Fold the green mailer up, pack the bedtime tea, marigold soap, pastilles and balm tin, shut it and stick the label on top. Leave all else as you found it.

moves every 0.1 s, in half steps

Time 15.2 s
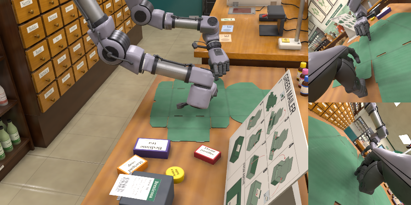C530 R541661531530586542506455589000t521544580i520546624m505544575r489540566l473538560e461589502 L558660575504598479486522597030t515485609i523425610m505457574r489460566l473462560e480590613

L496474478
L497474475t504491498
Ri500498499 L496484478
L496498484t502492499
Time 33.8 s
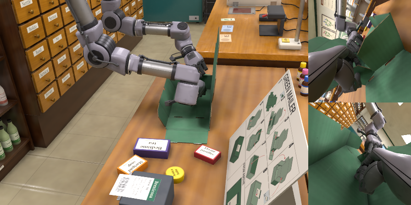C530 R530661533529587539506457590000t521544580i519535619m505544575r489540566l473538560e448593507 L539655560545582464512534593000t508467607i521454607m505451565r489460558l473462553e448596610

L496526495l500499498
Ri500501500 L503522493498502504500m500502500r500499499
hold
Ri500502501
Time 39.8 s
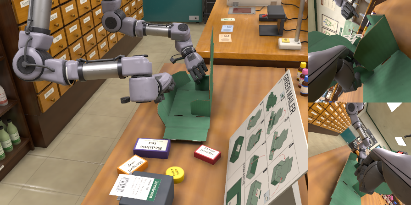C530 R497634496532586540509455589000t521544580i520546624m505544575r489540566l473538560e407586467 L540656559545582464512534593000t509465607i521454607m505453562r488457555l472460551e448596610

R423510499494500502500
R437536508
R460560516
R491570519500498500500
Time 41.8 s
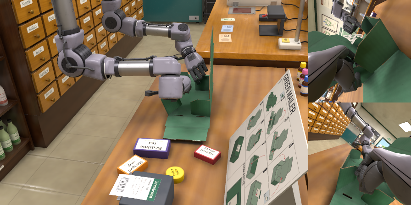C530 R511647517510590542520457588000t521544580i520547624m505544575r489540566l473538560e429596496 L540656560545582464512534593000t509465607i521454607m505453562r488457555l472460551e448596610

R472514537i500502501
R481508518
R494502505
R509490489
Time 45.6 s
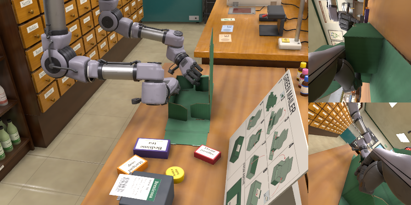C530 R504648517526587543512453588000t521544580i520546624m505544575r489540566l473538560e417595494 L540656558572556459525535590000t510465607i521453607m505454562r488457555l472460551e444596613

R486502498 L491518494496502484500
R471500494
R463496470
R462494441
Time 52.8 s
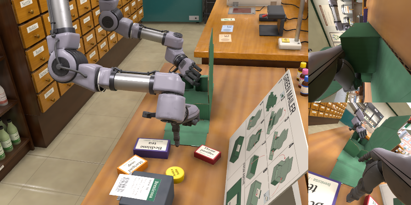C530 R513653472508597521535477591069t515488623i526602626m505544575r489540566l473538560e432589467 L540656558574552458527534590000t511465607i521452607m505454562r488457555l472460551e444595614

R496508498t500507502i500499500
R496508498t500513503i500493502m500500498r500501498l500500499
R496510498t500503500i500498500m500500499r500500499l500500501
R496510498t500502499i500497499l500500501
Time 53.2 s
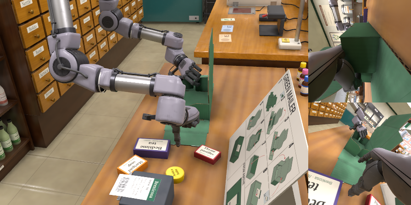C530 R513655472508597521535477591057t515498625i525597627m505544573r489540565l473538560e432589467 L540656558574552458527534590000t511465607i521452607m505454562r488457555l472460551e444595614

R496508498t500499499i500500499m500500501r500500501l500500501
R496508498t500503500i500499499
R496510498i500498499l500500499
R496510498t500504500i500496500
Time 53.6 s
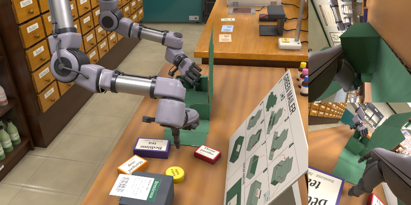C530 R513656472508597521535477591055t515500625i525595626m505544574r489540566l473538560e433589468 L540656558574552458527534590000t511465607i521452607m505454562r488457555l472460551e444595614

R496508498i500496500
R496508498t500503500i500495500
R496510498t500503498i500496499
R496510498t500503497i500496497
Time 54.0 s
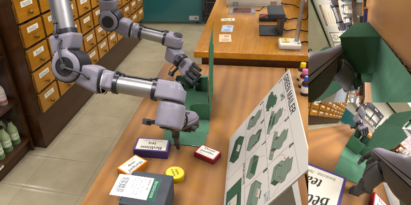C530 R513658472508597521535477591048t515504624i524589625m505544574r489540566l473538559e434589468 L540656558574552458527534590000t511465607i521452607m505454562r488457555l472460551e444595614

R496508498t500504495i500495493
R496508498t500505493i500495493
R496510498500502500500t500505493i500495493
R496510498t500504493i500495493
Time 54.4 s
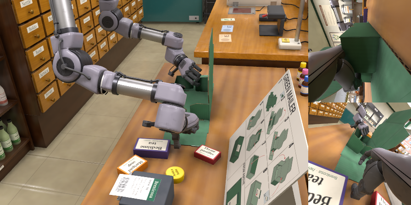C530 R513660471509597521536477591039t516509617i524583618m505544574r489540566l473538559e435589469 L540656558574552458527534590000t511465607i521452607m505454562r488457555l472460551e444595614

R495510496t500504493i500495493
R495508496t500505493i500496494
R496510498t500505496i500496497
R497512500t500506500i500495499m500500499r500500499
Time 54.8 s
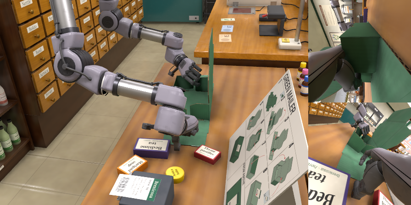C530 R512662471509597521536477590030t516515609i524577610m505544574r489540566l473538559e435589469 L540656558574552458527534590000t511465607i521452607m505454562r488457555l472460551e444595614

R497512500t500501500i500499500m500499500r500499500
R497512502t500505499i500496499r500500499
R499508506t500499499i500501500m500500501r500500501
R499504508
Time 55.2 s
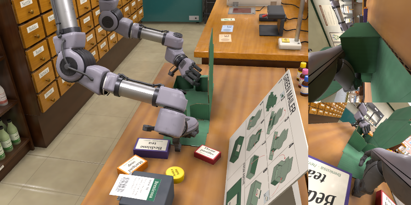C530 R513664472509597521536477591025t516519608i523574609m505543575r489540566l473538559e437589470 L540656558574552458527534590000t511465607i521452607m505454562r488457555l472460551e444595614

R497502510
R498502511
R498502511
R499502508
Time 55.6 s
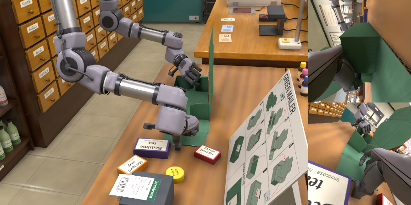C530 R513664474509598521536478591028t515516609i523575610m505544575r489540567l473538559e436590471 L540656558574552458527534590000t511465607i521452607m505454562r488457555l472460551e444595614

hold
Rt500501499
R496500505
R496498505t500502499
R498496504
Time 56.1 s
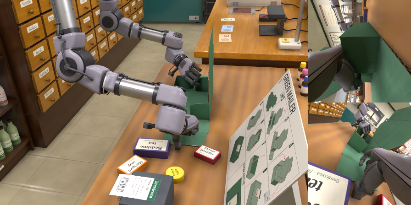C530 R513664474508597521536478591029t515515609i523575610m505544575r489540567l473538559e436590472 L540656558574552458527534590000t511465607i521452607m505454562r488457555l472460551e444596614

R498494504
R498492504t500503499
R498490504
R499490506t501504499
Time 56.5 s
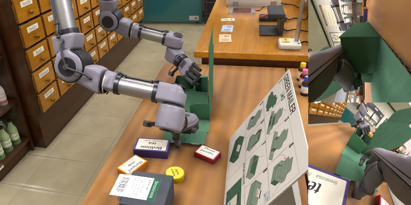C530 R513662474509597521536478591029t515515609i523575610m505544575r489540567l473538559e435590471 L540656558574552458527534590000t511465607i521452607m505454562r488457555l472460551e444595614

R499488506t501502500i500499500m500500499
R499482508t501504500i500496499m500500498r500500499
R499476513t501508499i500492498m500500497r500500497l500500498
R501472514t501515497i499488496m500500497
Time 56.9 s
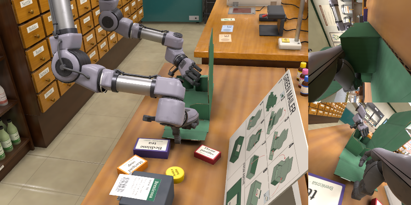C530 R513657475508598520536478591027t515514609i523570608m505544572r489540565l473538558e433590471 L540656558574552458527534590000t511465607i521452607m505454562r488457555l472460551e444595614

R501472514t502520495i499487494m500500497r500500497l500500497
R499484513t500504499i500506502m500500502r500500502l500500502
R500496510t500501500
hold
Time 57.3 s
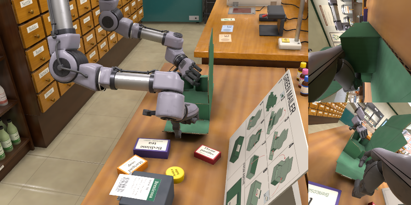C530 R513654477508598520536478591024t515518608i523571609m505544573r489540566l473537559e431590471 L540656558574552458527534590000t511465607i521452607m505454562r488457555l472460551e444595614

hold
Rt500502500
R499500508i500498500
R499490516502496499500t501505499i500497499l500500499
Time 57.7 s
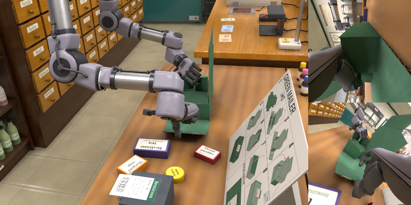C530 R513654477508598520536478591026t515517609i523572610m505544574r489540566l473538560e431590471 L540656558574552458527534590000t511465607i521452607m505454562r488457555l472460551e444595614

R499480523502490499500t501507499i500496499m500500498r500500498l500500498
R499474533504486499500m500500497r500500497
R501476539507484500500t501507499l500500498
R500488542507486500500t501508499i500498499m500500498
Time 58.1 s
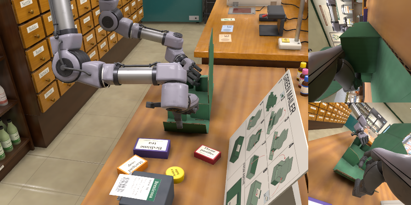C530 R514648483507597524526475593021t515521607i523569609m505544571r489540563l473538557e432591473 L540656558574552458527534590000t511465607i521452607m505454562r488457555l472460551e444595614

R502500540506488498500i500497499m500500498r500501498l500501498
R501512532506490498500t501506500i500497499
R498522521506494501500t501504501i500497499m500500498r500501498l500501498
R493526507t500502503i500496500
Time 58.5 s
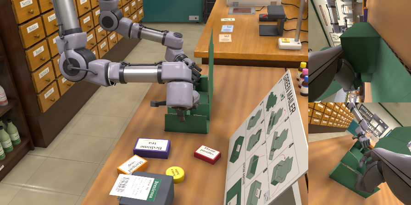C530 R515649489506596527520472594009t517531604i523565607m505544569r488541561l473539555e436592477 L540656558574552458527534590000t511465607i521452607m505454562r488457555l472460551e444595614

R490524497t500499504i500496499m500500498r500500499
R496510491502500499500t500504500i500495499r500500499l500500499
R497502490t500507499i499494499
R497500492t500507498i499494499
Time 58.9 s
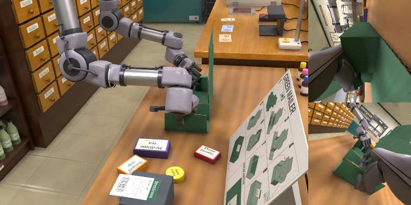C530 R514652487506596528520471594003t516533606i522559606m505544567r488541560l473539554e437592477 L540656558574552458527534590000t511465607i521452607m505454562r488457555l472460551e444596614

R497498492t500507498i499494499
R497498492t500507498i499495499
R498500494t501508498i500495499r500500499
R498500497t501509498i500495499
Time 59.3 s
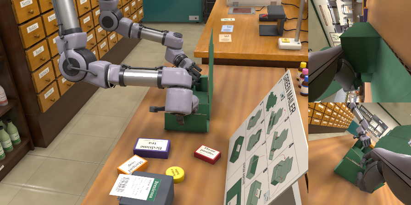C530 R514651486506596528520471594000t517538606i522554606m505544567r488541560l473539554e437591476 L540656558574552458527534590000t511465607i521452607m505454562r488457555l472460551e444595614

R499496498502500499500t501509497i500493497m500500499
R500478507t500510496i499491496l500500499
R502460516t501511495i499490495
R504450529498500501500t501513494i499489494m500500499r500501499
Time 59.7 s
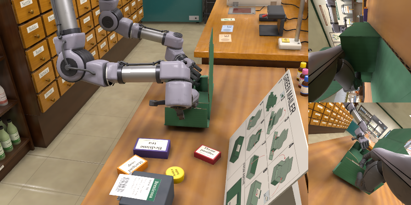C530 R515645488507596528520471594000t516538607i522554608m505544566r488541559l473539553e435592475 L540656558574552458527534590000t511465607i521452607m505454562r488457555l472460551e444595614

R506450540497498502500t501514493i499488493l500501499
R509458550497498502500i499487492
R510466559496500501500t502515492i499486490m500501499r500500499
R511476563494500502500
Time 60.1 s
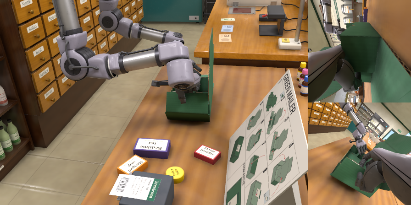C530 R517637499506597524521475595000t516538607i522555609m505544565r488542558l472540553e435594484 L540656558574553458527534590000t511465607i521452607m505454562r488457555l472460551e444595614

R512484565494498502500t502516492i499485489m500501499r500500499l500500499
R510492559495498504500i499484488m500500499
R508498546497498502500t502517492i499483486
R504500526
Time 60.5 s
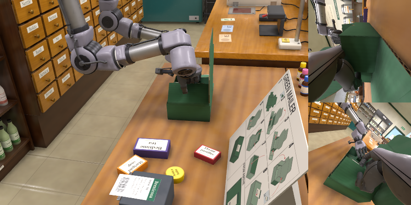C530 R519635510505598520521479596000t516538606i522556610m505545564r488542557l472540552e439595500 L540656558574553458527534590000t511465607i521452607m505454562r488457555l472460551e444595614

R500502507t502513494i499485489m500500499r500500499
R496502491t500505499i499494497m500501500
R493502480504500499500t500499500i500499500m500500501r500500501
R491502470507500500500i500501500m500500501r500500501
